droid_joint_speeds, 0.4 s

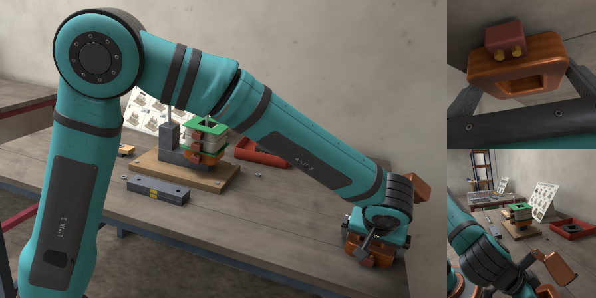R joints 56 9 111 41 49 -83, 547 -517 23, 57 4 -82, -6 100 0, 110. Camera -224 -523 520, 81 44 -39, 51 -86 8

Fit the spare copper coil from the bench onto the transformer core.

[0.00, 0.00, 0.00, 0.00, 0.00, 0.00, 0.36]
